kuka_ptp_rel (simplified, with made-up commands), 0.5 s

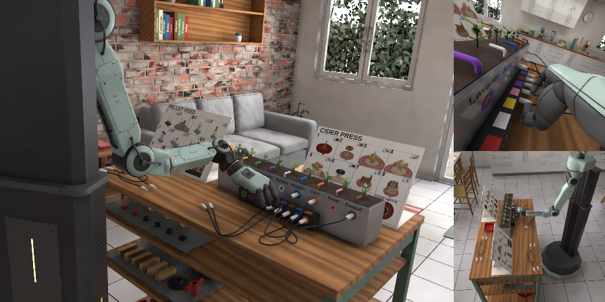R joints 35 13 78 -53 -78 105, 433 -466 891, 13 -40 -91, -63 -74 24, 14, tips 22 34 128, 23 83 130, 8 52 89, -13 48 79. Torso joints 767. Base. Camera -909 -567 1468, 94 18 -28, 20 -98 5

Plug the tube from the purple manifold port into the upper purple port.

PTP_REL {A1 1.75, A2 -12.52, A3 24.73, A4 13.62, A5 6.81, A6 -26.53}
GRIP(12.4)
SET_index({index_x 1.3, index_y -3.0, index_z -0.2})
